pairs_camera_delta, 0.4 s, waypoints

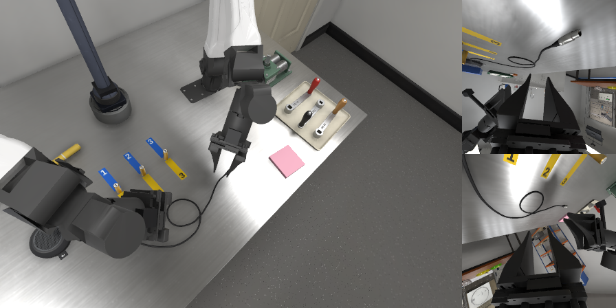R -149 115 541, 54 14 83, 6 -99 13, 31. L -22 40 645, -33 92 19, 94 34 -1, 30. Camera 648, 16 -46 -87

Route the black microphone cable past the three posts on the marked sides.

R: position x=+47 y=+32 z=+24 rotation rx=-13.4 ry=-6.3 rz=-26.6 | L: position x=-4 y=+19 z=+3 rotation rx=+1.9 ry=+0.4 rz=+1.5 grip=-1
